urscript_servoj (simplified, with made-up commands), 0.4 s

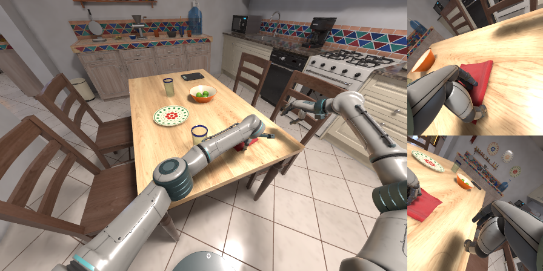R joints 88 64 104 56 -46 -66 -24, 679 -450 136, 25 13 -96, 86 42 28, 45, tips 15 18 122, 21 77 123, 4 77 123, -13 78 119, -28 79 107. L joints 82 -23 101 36 25 82 -153, 613 -234 17, -5 1 -100, -98 20 5, 49, tips 15 -16 122, 21 -80 123, 4 -80 122, -13 -80 119, -27 -82 106. Torso joints 654. Camera 131 -2 545, 73 -3 -69, -4 -100 0
right: servoj([1.5385, 1.1122, 1.8065, 0.9733, -0.7972, -1.1585, -0.4267])
right: rq_move(133)
right: set_thumb([0.015, 0.018, 0.122])
right: set_index([0.021, 0.077, 0.123])
right: set_middle([0.004, 0.077, 0.123])
right: set_ring([-0.013, 0.078, 0.119])
right: set_little([-0.028, 0.079, 0.107])
left: servoj([1.4334, -0.3983, 1.7616, 0.6351, 0.4396, 1.4396, -2.6640])
left: rq_move(121)
left: set_thumb([0.015, -0.016, 0.122])
left: set_index([0.021, -0.080, 0.123])
left: set_middle([0.004, -0.080, 0.122])
left: set_ring([-0.013, -0.080, 0.119])
left: set_little([-0.027, -0.082, 0.106])
set_torso([0.654])

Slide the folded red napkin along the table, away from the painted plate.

right: servoj([1.5387, 1.1076, 1.8068, 0.9653, -0.7955, -1.1614, -0.4288])
right: set_thumb([0.015, 0.017, 0.122])
right: set_middle([0.004, 0.076, 0.123])
right: set_little([-0.028, 0.080, 0.107])
left: servoj([1.4285, -0.3892, 1.7564, 0.6549, 0.4512, 1.4483, -2.6673])
left: rq_move(120)
left: set_thumb([0.015, -0.015, 0.122])
left: set_middle([0.004, -0.080, 0.123])
